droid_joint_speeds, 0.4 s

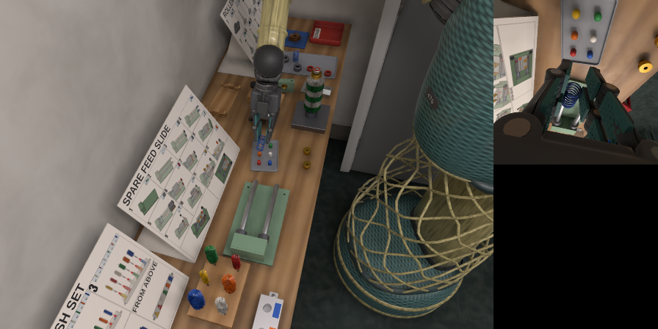R joints 119 43 41 126 -91 -36 6, 606 -121 132, 12 31 -94, -93 36 0, 22. Torso joints 706. Base. Camera 694 617 1021, -2 -58 -82, -99 11 -5

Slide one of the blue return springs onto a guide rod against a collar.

[-0.28, -0.08, 0.09, -0.08, -0.47, 0.33, 0.36, 0.98, 0.003, 0.000, 0.000, 0.000]
